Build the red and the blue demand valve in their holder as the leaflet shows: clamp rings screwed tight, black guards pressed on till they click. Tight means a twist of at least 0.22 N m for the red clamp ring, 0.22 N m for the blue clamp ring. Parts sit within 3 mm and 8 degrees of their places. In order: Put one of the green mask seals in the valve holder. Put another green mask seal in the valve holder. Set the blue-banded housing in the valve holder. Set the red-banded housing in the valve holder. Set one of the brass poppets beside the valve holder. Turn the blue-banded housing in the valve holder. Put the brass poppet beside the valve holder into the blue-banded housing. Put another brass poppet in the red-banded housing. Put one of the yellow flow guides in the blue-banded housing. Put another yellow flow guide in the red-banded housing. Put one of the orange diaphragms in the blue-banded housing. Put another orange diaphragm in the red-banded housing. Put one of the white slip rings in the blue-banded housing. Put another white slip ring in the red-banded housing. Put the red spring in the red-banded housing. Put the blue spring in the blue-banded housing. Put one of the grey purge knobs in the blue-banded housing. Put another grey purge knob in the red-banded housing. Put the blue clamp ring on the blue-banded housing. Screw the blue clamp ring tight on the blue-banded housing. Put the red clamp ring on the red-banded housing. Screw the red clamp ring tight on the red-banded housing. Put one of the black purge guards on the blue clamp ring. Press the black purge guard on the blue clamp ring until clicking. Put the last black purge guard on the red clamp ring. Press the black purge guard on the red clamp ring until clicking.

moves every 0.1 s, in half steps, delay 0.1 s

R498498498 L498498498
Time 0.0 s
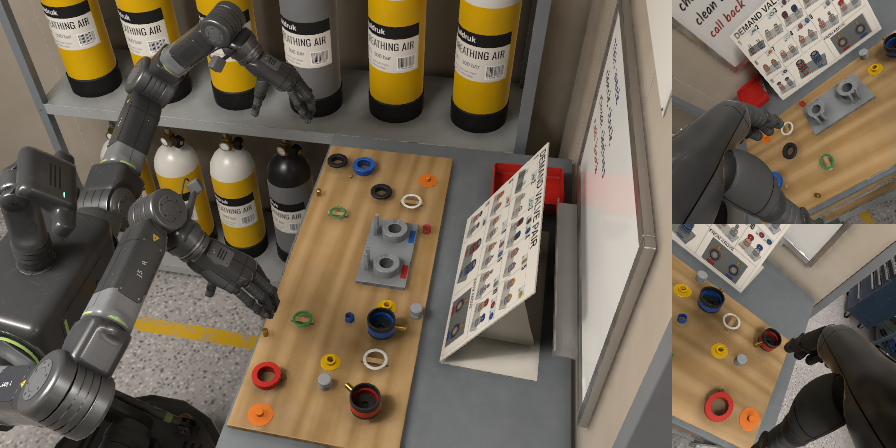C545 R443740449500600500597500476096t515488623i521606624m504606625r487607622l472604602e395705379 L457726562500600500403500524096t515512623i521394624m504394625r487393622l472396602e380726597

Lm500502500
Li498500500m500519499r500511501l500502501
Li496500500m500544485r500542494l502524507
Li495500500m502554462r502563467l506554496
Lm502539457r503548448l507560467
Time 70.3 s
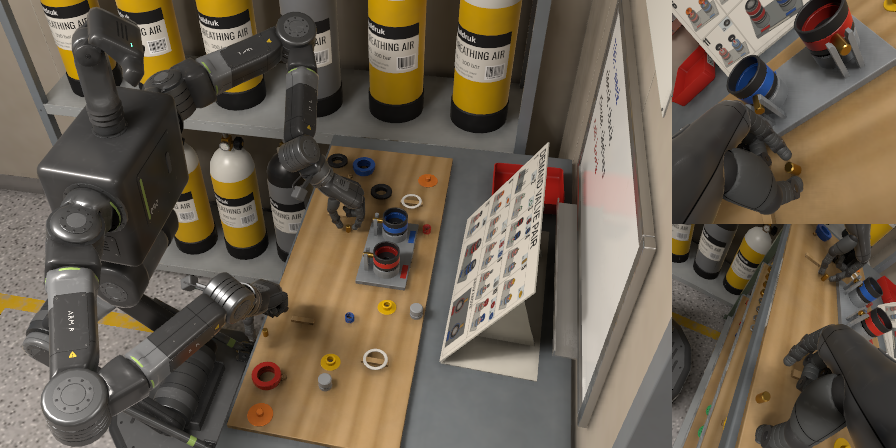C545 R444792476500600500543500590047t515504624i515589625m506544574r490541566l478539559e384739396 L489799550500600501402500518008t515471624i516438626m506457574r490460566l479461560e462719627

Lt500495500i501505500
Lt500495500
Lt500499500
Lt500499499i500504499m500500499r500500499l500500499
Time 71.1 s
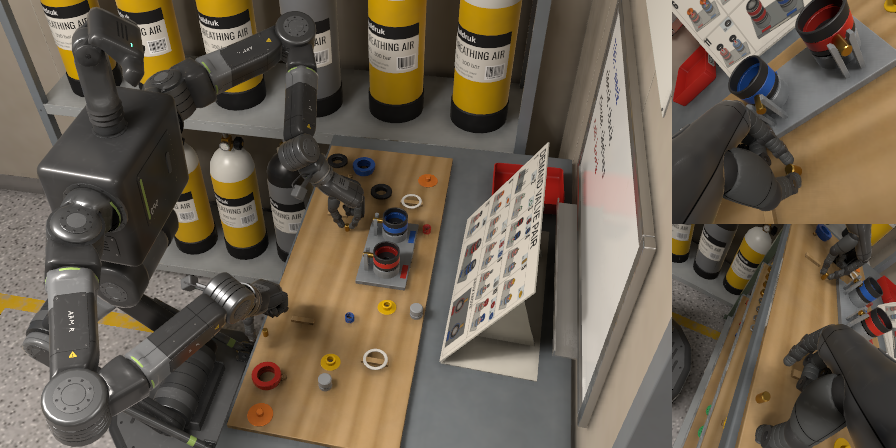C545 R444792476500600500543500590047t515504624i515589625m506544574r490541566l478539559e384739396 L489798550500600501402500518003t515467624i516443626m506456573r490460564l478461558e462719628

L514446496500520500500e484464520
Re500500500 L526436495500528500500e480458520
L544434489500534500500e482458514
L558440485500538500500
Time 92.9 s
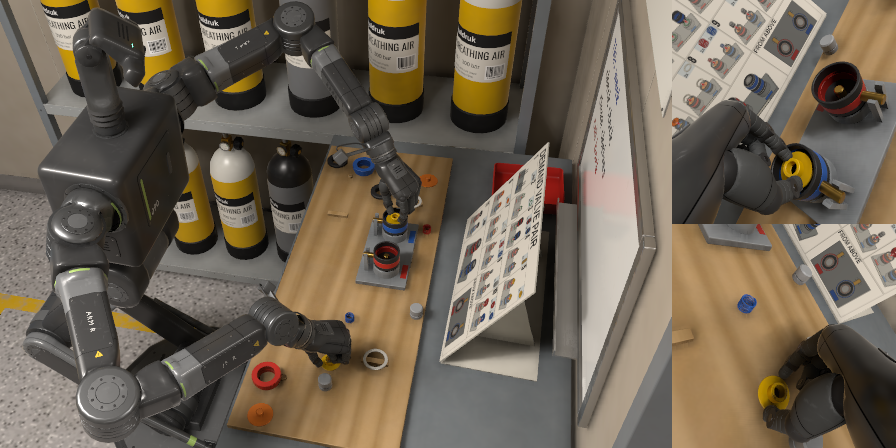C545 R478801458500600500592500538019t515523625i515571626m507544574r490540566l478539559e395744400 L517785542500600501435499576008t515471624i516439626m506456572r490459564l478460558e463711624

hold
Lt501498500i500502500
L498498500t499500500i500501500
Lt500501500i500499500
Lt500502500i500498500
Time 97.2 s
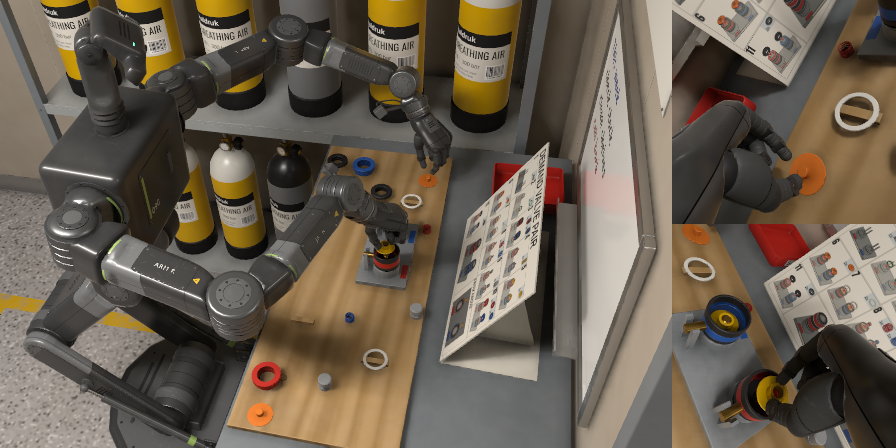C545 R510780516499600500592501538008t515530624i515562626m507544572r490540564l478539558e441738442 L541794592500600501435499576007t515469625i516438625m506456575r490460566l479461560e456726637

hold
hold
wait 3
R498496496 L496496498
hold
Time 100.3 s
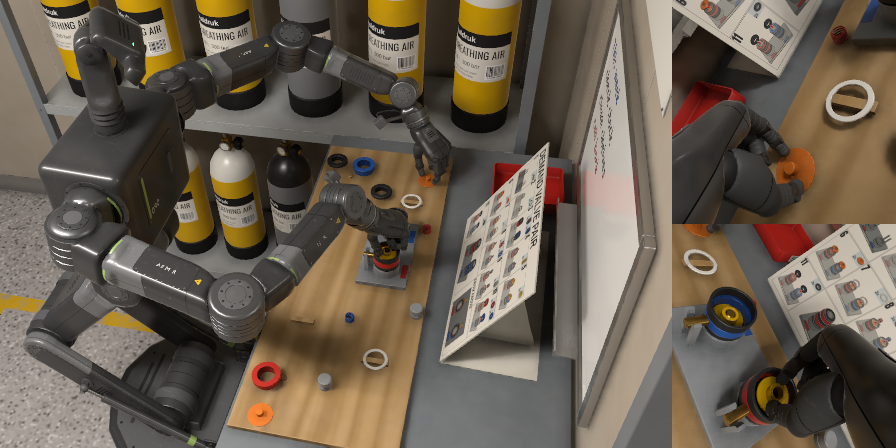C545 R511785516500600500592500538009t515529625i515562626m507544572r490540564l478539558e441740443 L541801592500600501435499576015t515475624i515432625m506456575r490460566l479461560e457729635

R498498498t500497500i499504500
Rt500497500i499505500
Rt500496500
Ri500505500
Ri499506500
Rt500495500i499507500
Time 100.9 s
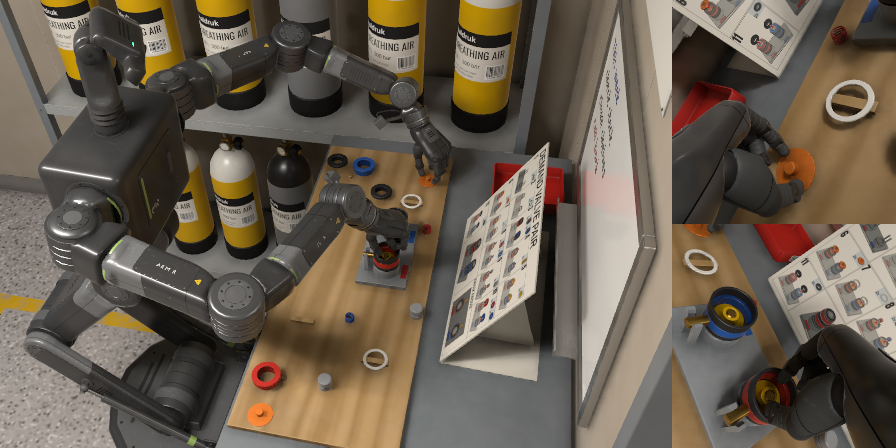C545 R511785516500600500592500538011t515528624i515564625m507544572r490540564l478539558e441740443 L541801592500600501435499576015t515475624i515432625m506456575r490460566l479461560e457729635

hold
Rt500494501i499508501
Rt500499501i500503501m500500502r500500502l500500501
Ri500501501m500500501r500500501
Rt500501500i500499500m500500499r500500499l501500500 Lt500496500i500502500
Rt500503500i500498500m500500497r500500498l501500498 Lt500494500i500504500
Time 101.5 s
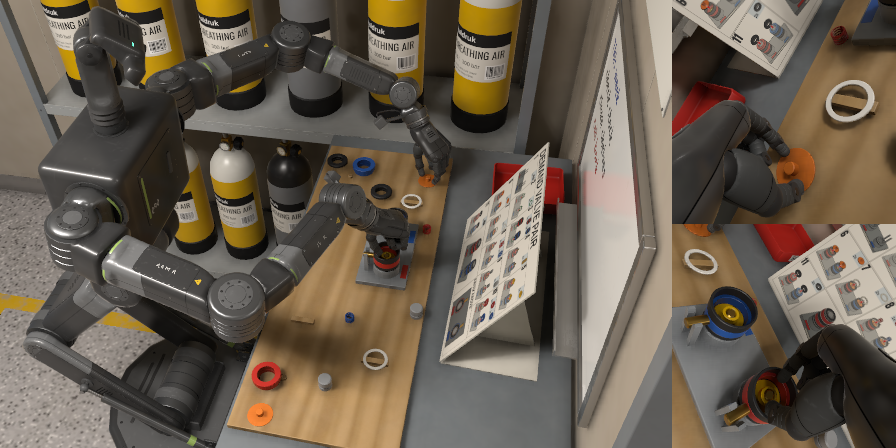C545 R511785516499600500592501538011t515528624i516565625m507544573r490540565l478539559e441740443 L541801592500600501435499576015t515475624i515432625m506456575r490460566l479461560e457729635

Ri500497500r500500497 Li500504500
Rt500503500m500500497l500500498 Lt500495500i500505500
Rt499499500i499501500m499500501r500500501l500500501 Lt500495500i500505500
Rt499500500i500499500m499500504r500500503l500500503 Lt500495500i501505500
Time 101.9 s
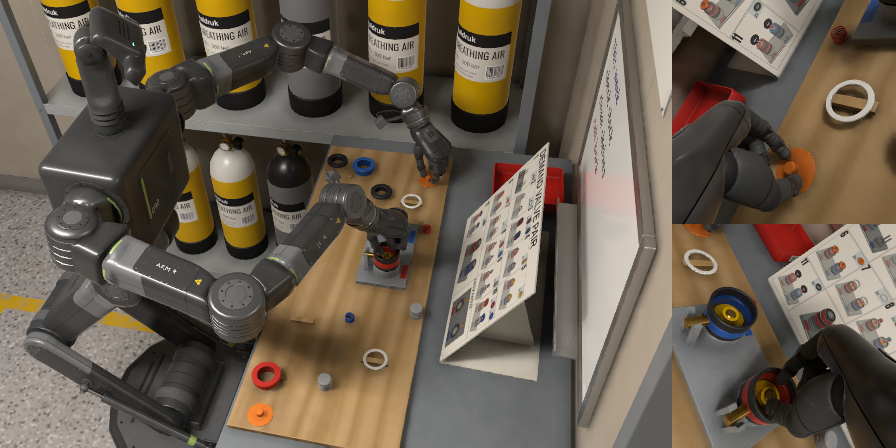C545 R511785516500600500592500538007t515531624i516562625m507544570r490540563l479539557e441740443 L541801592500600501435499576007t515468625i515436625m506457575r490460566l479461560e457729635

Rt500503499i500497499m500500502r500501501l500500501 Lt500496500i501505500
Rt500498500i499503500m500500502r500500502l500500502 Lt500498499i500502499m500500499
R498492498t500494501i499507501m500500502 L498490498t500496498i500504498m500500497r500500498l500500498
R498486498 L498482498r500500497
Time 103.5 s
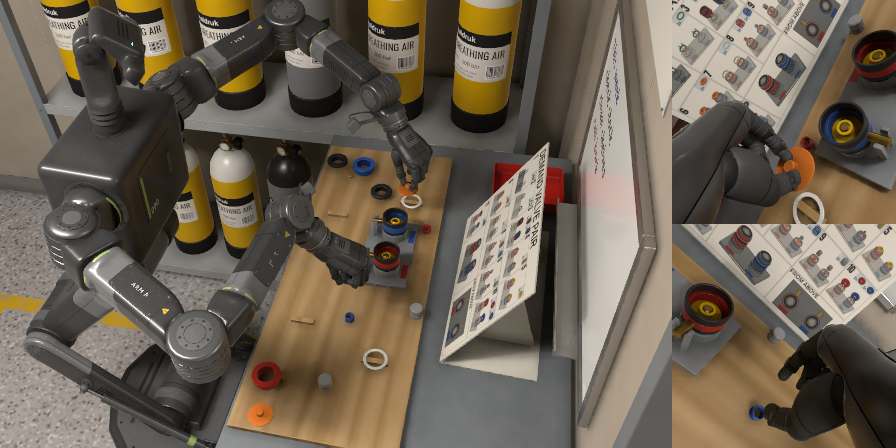C545 R489779488500600500599500485015t515525625i515568626m506544575r490540566l479539560e427739421 L524777557500600501435500576001t515464625i516440625m506456568r490459561l479460555e458712632

R442502427500538500500e457496461 L466508437
R442502427498540500500 L479512459
R442504427498540502500 L488510480
R444504429500538502500
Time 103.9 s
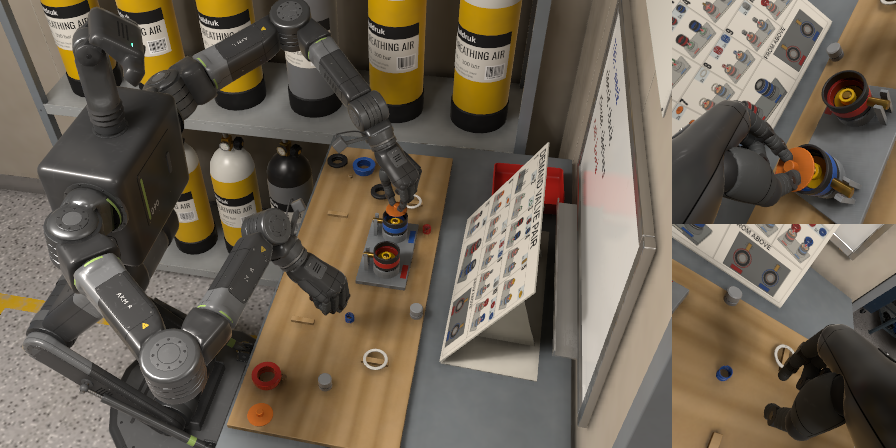C545 R478780473501600501591499459015t515525625i515568626m506544575r490540566l479539560e418739412 L517779543500600500435500576001t515464625i516440625m506456568r490459561l479460555e461710626

R444506429500538502500
R444508429498540502500
R444508429498540500500e449496471
R444510429500538500500
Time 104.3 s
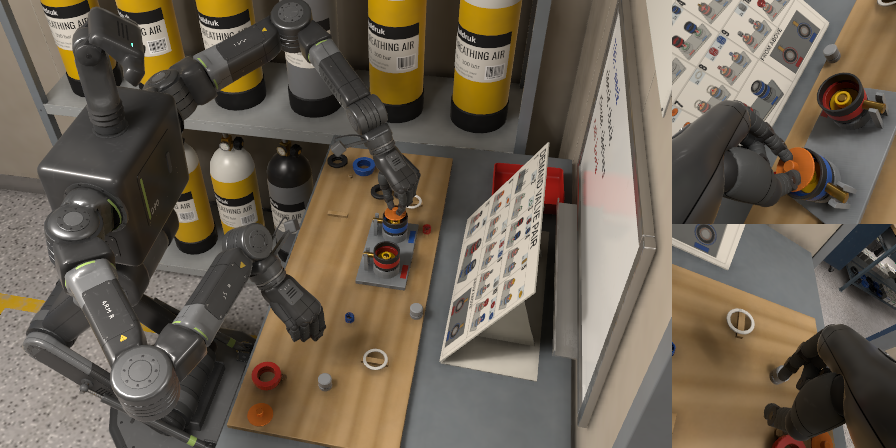C545 R467781458500600500577500436015t515525625i515568626m506544575r490540566l479539560e408740405 L516780542500600500435500576001t515464625i516440625m506456568r490459561l479460555e462710626

R444512429500538500500
R444516429500538502500
R444518431498540502500
R446522431498538502500
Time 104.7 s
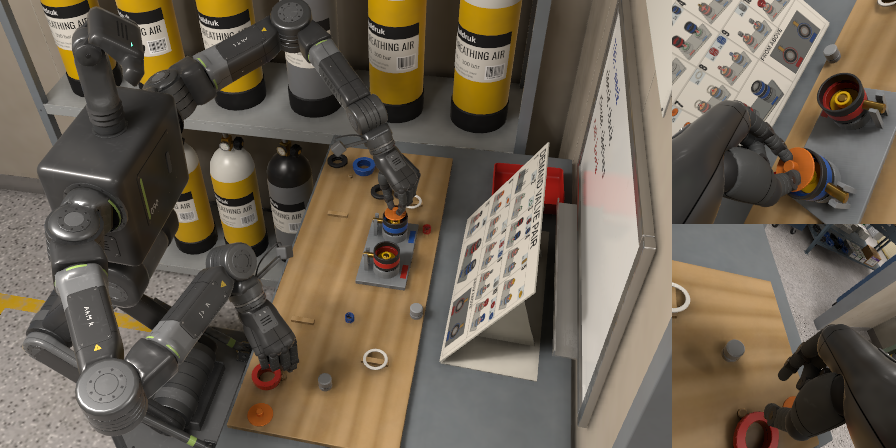C545 R456784444501600500557500418015t515525625i515568626m506544575r490540566l479539560e395739400 L517780542500600500435500576001t515464625i516440625m506456568r490459561l479460555e462710626

R453528441500534500500
R461532451500532500500
R473530469500524500500
R484524484498516500500
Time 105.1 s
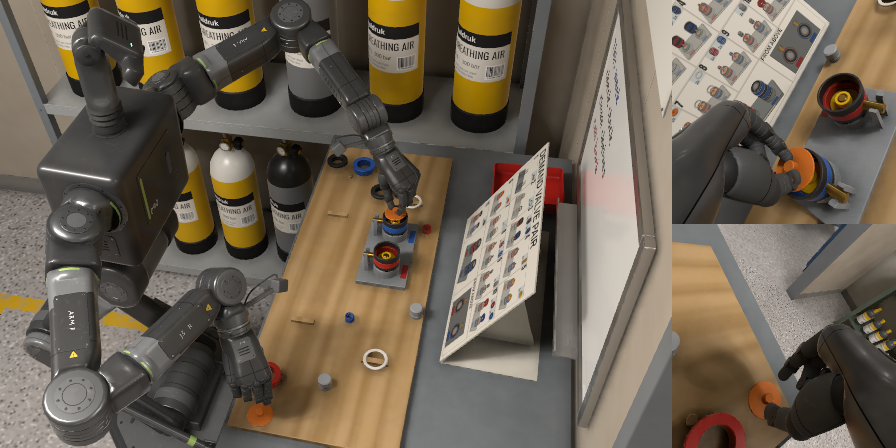C545 R446790431500600500535500406015t515525625i515568626m506544575r490540566l479539560e384740396 L517780542500600500435500576001t515464625i516440625m506456568r490459561l479460555e462710626

R494516494
R498506500
R498500502500500500500
R498498502
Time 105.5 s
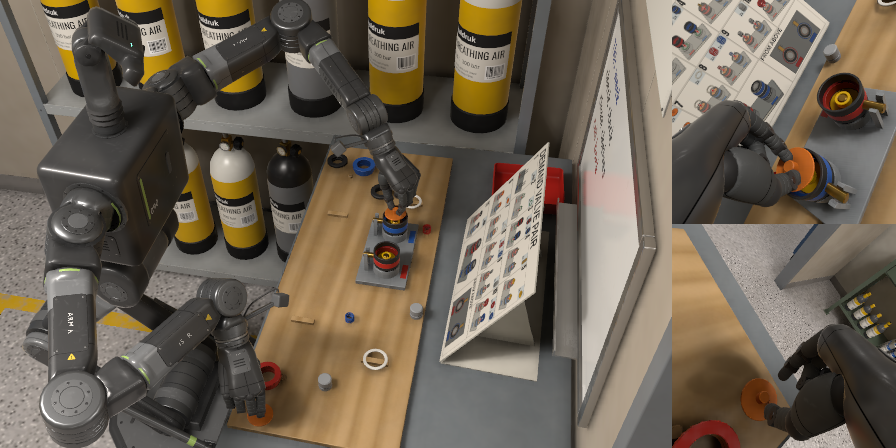C545 R445794429500600500529500404015t515525625i515568626m506544575r490540566l479539560e383741396 L517780542500600500435500576001t515464625i516440625m506456568r490459561l479460555e462710626

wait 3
R500498504 L498498502
L500498504
hold
hold
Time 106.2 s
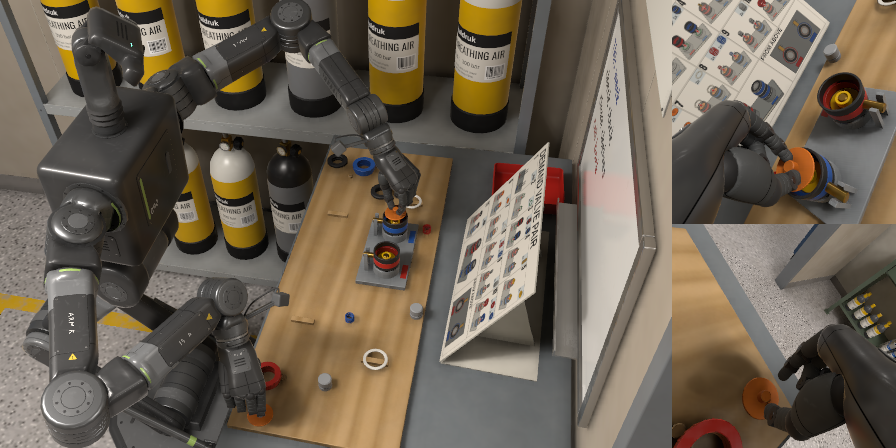C545 R445794429500600500529500404015t515525625i515568626m506544575r490540566l479539560e383741397 L517780543500600500435500576001t515464625i516440625m506456568r490459561l479460555e462710626

hold
R500504500 L498502500
R500510500 L498506500
R500518500e502500500 L498510500
R498522500 L498512500
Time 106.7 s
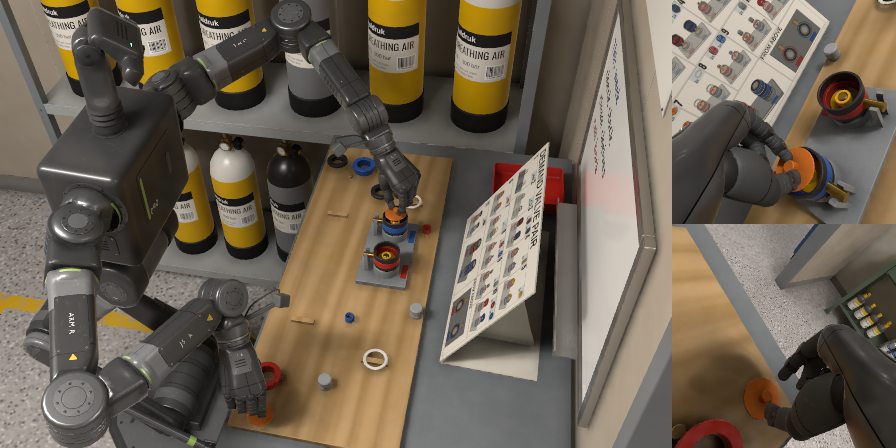C545 R445795429500600500529500404015t515525625i515568626m506544575r490540566l479539560e383741397 L517781543500600500435500576001t515464625i516440625m506456568r490459561l479460555e462710626

R498522500 L498514500
R498518502 L498514502
R498514502 L498512502
R498510502 L498510502
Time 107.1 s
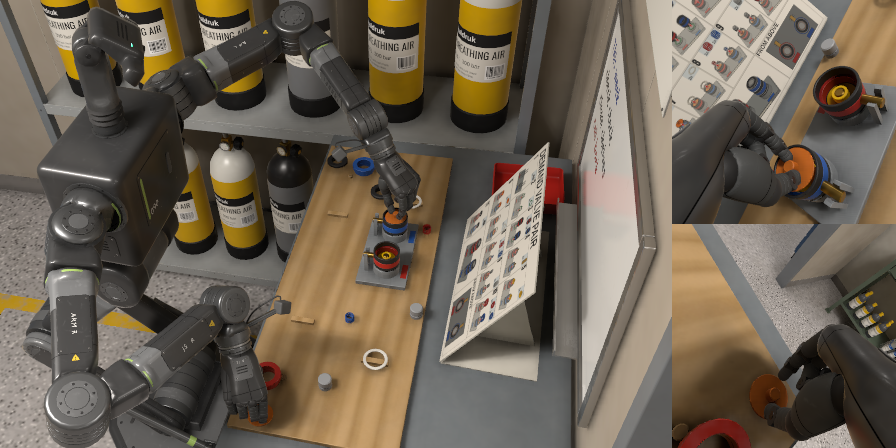C545 R445799429500600500528500404015t515525625i515568626m506544575r490540566l479539560e384742397 L517784543500600500435500576001t515464625i516440625m506456568r490459561l479460555e463712625

L498506500
L498504500e502498498
Le500494496
hold
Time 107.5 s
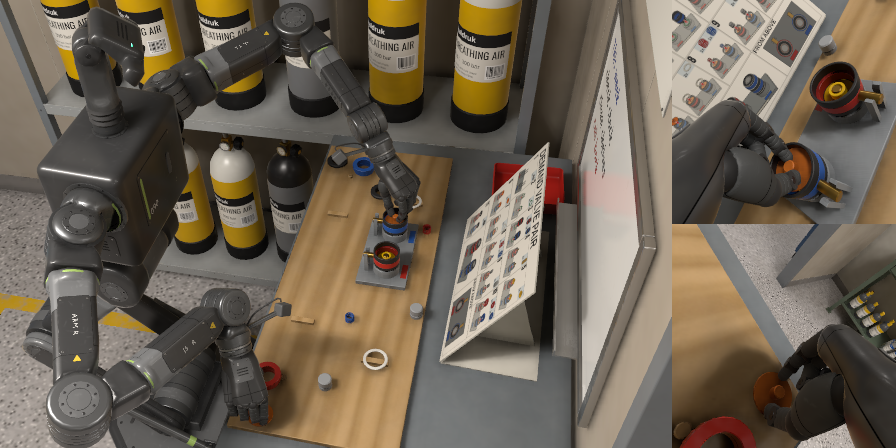C545 R445801429500600500529500404015t515525625i515568626m506544575r490540566l479539560e384743397 L517786543500600500435500576001t515464625i516440625m506456568r490459561l479460555e463712625

hold
hold
Rt500507500i500494500 Lt501497499i500502499
Lt500499500i500501500
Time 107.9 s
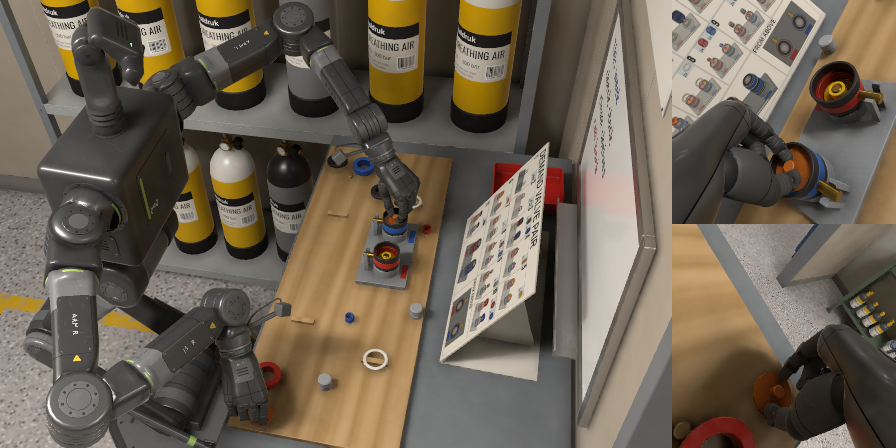C545 R445801429500600500529500404015t515526625i515568626m506544575r490540566l479539560e384743397 L517786543500600500435500576001t515464625i516440625m506456568r490459561l479460555e463712625

Rt500506500i500494500 Lt500501500i500499500
Rt500506500i500494500 Lt500502500i500498500
Rt500505500i501494500 Lt500503500i500498500
Rt501504499i501495499m500500499r500500499l500500499 Lt500503500i500497500
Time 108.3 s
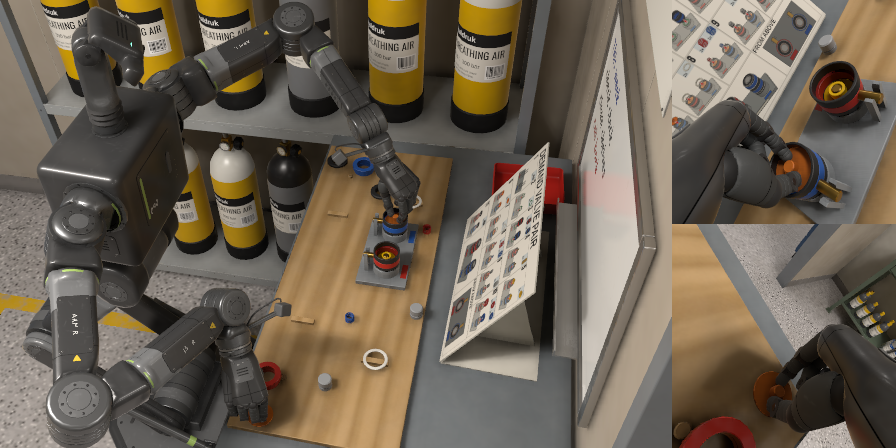C545 R445801429500600500529500404003t515534625i515560626m506543575r490540566l479539560e384743397 L517786543500600500435500576004t515466625i516438626m506456568r490459561l479460555e463712625

Rt501505498i501495498m500500497r500500498l500500498 Lt500503500i500499500m500500502r500500502l500501501
Rt501507498i501493498r500500497l500500497 Lm500501503r500501503l500500502
R500494500t500507498m500500497r500500497 L498492502m500501504l500500502
R500488500m500500497l501500498 L498484502i499500500m500500502r500500502l500500502
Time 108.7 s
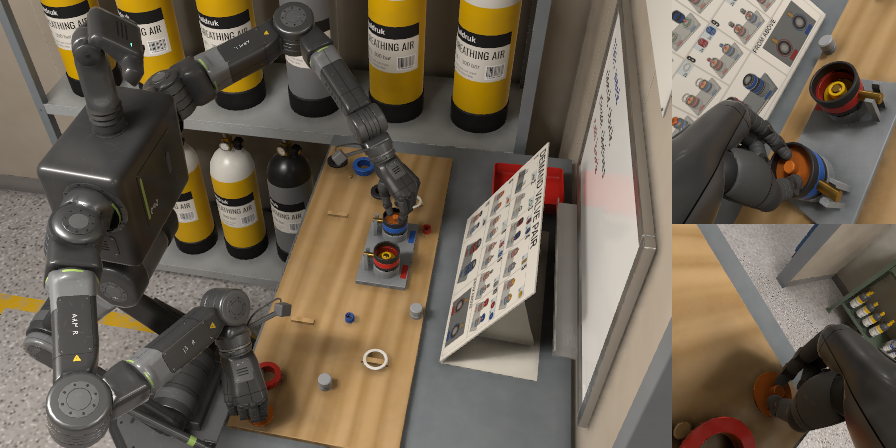C545 R445801429500600500529500404002t515535625i516559626m506544572r491540564l478539557e384743397 L517786543500600500435500576008t515470625i516437626m507457571r491459563l479460556e463712625

R500474504500496500500m500500497r499501498l501501498 L502474510500502500500m500500502r500500502
R504458510500488500500 L507468524500504500500m500500502l500500502
R515446524500478500500 L519472550500506500500
R531442543500468500500 L532486577500510500500m500499501r500500501l500501501
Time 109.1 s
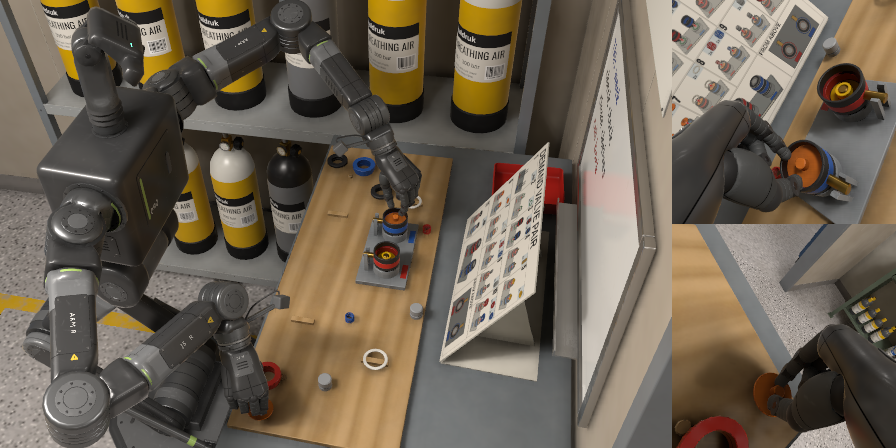C545 R446795430500600500533500406002t515535625i516559626m506544569r490541561l479540555e384741397 L518781545500600500436500577008t515470625i515436626m507457573r491460565l478460559e462711627

R545444561500462500500 L540508597500512500500
R552454571500460500500e564492518 L542528601500514500500e481538536
R556462577500460500500e569494522 L536542589500512500500e489538526
R556470577500460500500e571496526 L528552567500512500500e496538512
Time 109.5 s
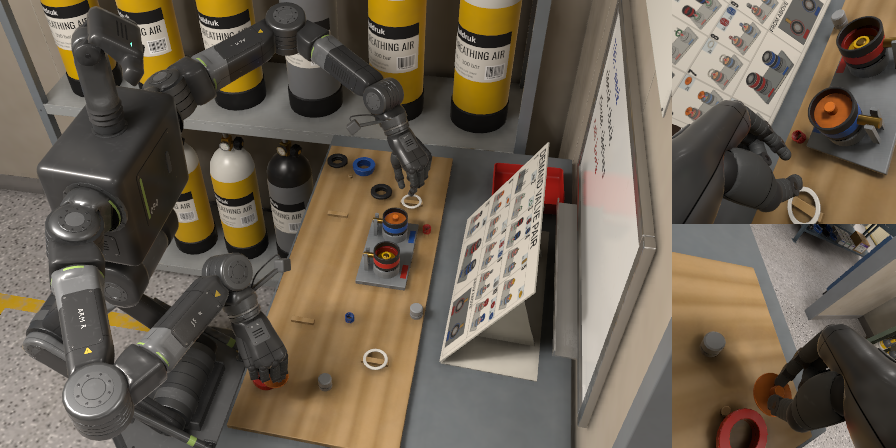C545 R455785442500600500557500418001t515535624i516559626m506544569r490541561l479540555e392740399 L526784564500600500443500582008t515470625i515436626m507456574r491460566l478461559e457717634

R556476577500460500500e567498530 L515552542500510500500e502534506
R556480577500460500500e565498532 L508542520
R556480577502460498500e561498536 L502522506500502498500
R556484579502460498500e559496535 L498510500
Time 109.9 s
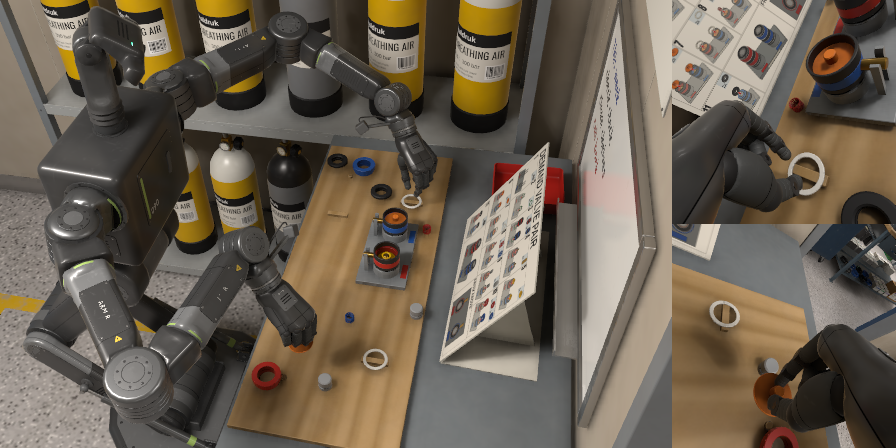C545 R467781458499600499577500436001t515535624i516559626m506544569r490541561l479540555e407739405 L529793572499600500447500585008t515470625i515436626m507456574r491460566l478461559e457723636

R558486579502458498500
R558488579500460500500
R558490579500460500500
R558490579500460498500t502506499r500501499
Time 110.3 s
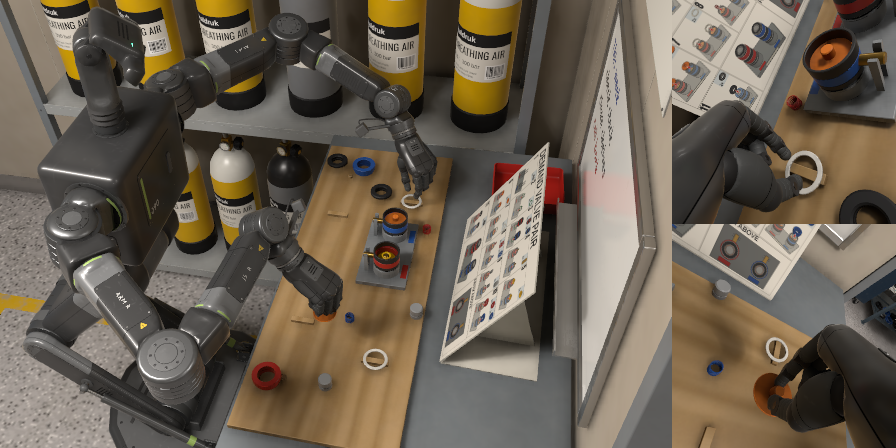C545 R479778474499600499592500460001t515535624i516559626m506544569r490541561l479540555e418738413 L529794572500600500447500585008t515470625i515436626m507456574r491460566l478461559e457724636

R558492577502460498500e545494543
R558494577502460498500e543494545
R558496577502458498500e543496549
R558498579502458498500e541500551
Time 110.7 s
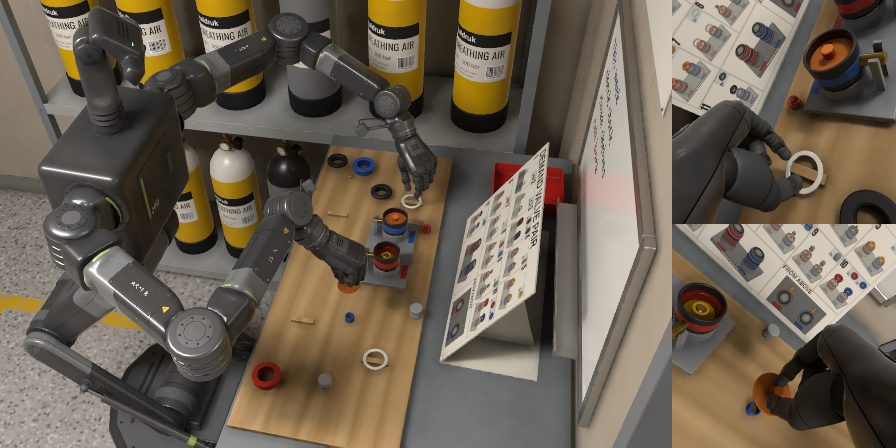C545 R491777491499600500599501488001t516535625i516559626m506544569r490541561l479540555e428737422 L529794572500600500447500585008t515470625i515436626m507456574r491460566l478461559e457724636

R558500577502460498500e541500555
R558500577502460498500
R554504571500462498500
R548506565500466498500
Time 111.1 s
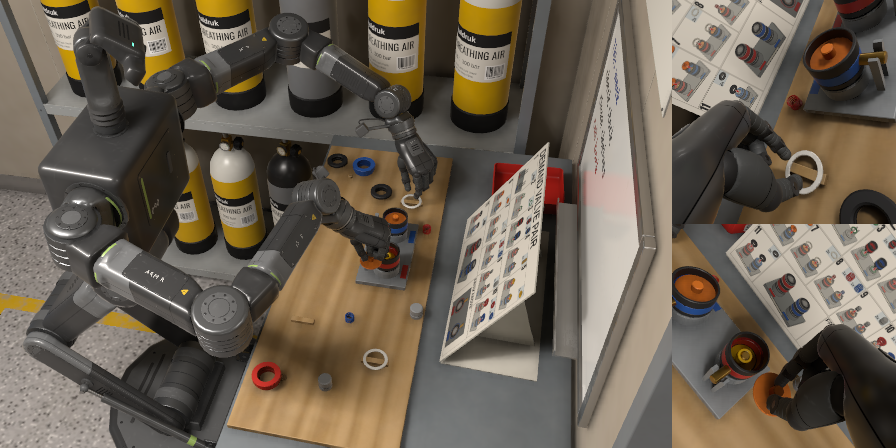C545 R503778507500600500599500516001t516535625i516559626m506544569r490541561l479540555e437737433 L529794572500600500447500585008t515470625i515436626m507456574r491460566l478461559e457724636

R535508549502474498500
R523508531502482498500
R512506512502490500500
R504502504
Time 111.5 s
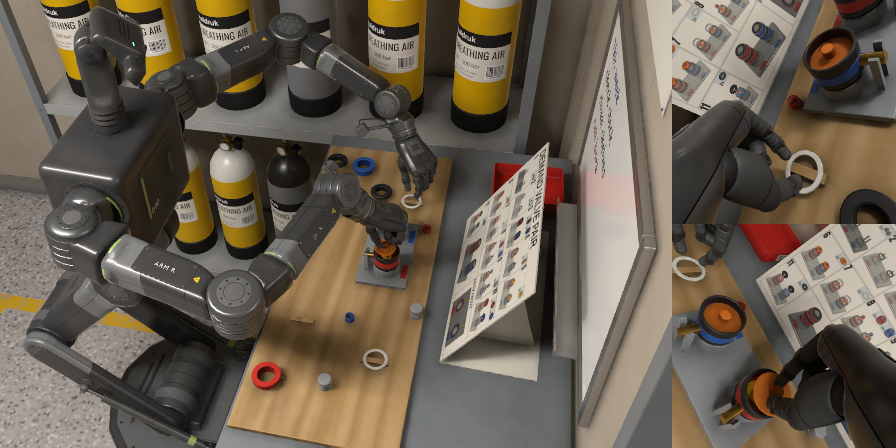C545 R510779516500600500595500533001t516535625i516559626m506544569r490541561l479540555e441738442 L529794572500600500447500585008t515470625i515436626m507456574r491460566l478461559e457724636

hold
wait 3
R496500496 L496496498
L496496496
R496498496
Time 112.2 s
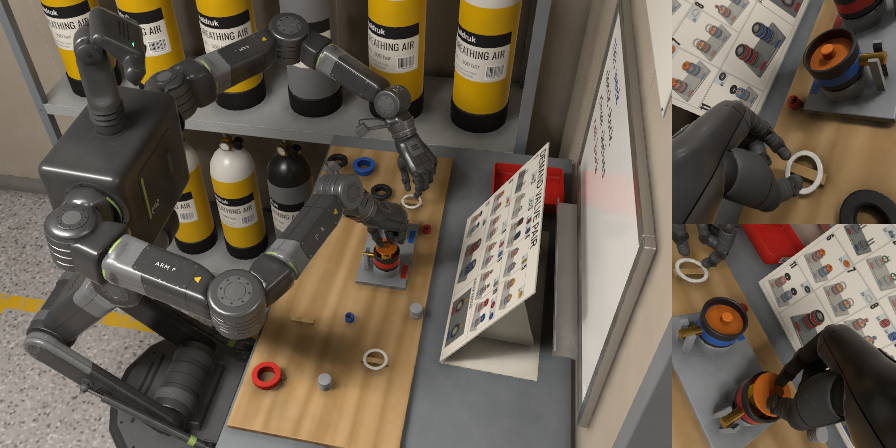C545 R510780516500600500594500533001t516535625i516559626m506544569r490541561l479540555e441738443 L529794572500600500447500585008t515470625i515436626m507456574r491460566l478461559e457724636

hold
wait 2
R500500500 L498500500t500505500i500496500
R500504500 L498504500t500510500i500490500
R500510500 L498510498t500515500i500485500
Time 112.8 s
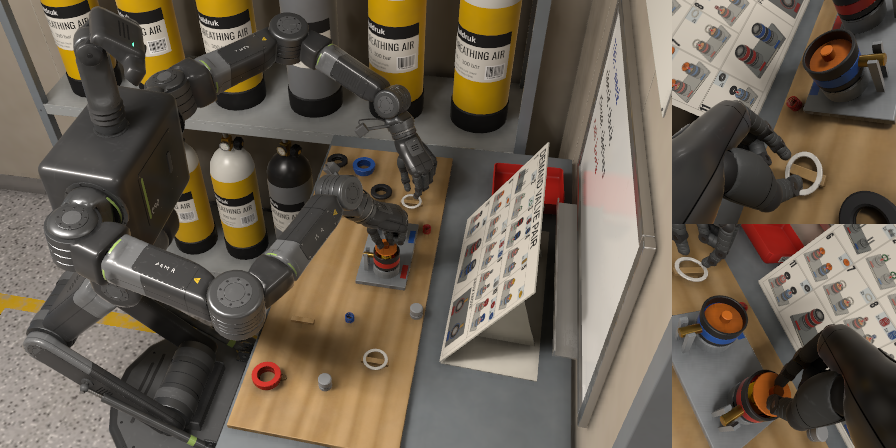C545 R510780516500600500594500533001t516535625i516559626m506544569r490541561l479540555e441739443 L529794572500600500447500585010t515471625i515436626m507456574r491460566l478461559e457724636

R500514500 L498512498t500517500i500483500
R500514498 L498514498t500514500i500487500
R498514498 L498514500
R496512498t500506498 L496514500
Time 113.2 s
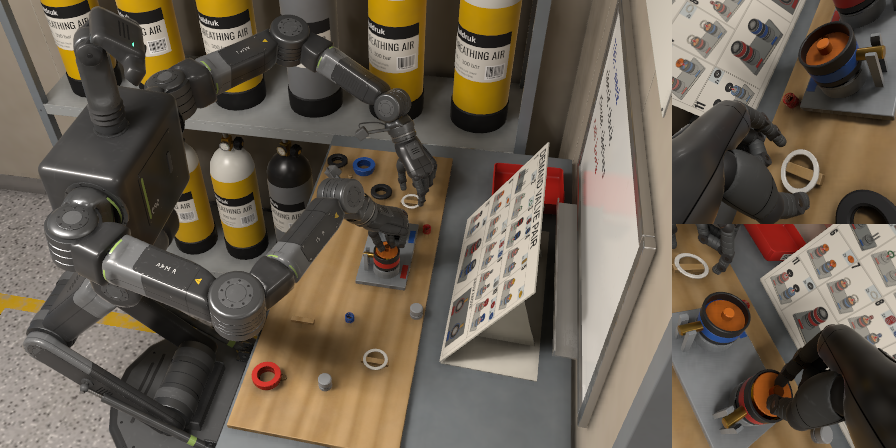C545 R511783516500600500594500533001t516535625i516559626m506544569r490541561l479540555e441740443 L529797572500600500447500585038t515490625i515416626m507456574r491460566l478461559e457726635

R496510498 L496512498
R498506498 L498510498
L498506498
R498500500 L498504500
